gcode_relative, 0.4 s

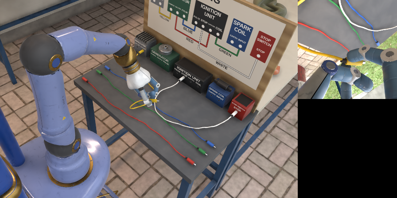R 396 -69 115, 17 -47 -86, 29 -81 51, 19, tips 0 29 102, 11 2 132, -12 4 131. Base. Camera -163 -535 910, 52 44 -73, 69 -72 5

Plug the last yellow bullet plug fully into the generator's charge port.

G91 G1 X40.2 Y63.9 Z-14.6 A-0.1 B-0.1 C15.9 S4.1
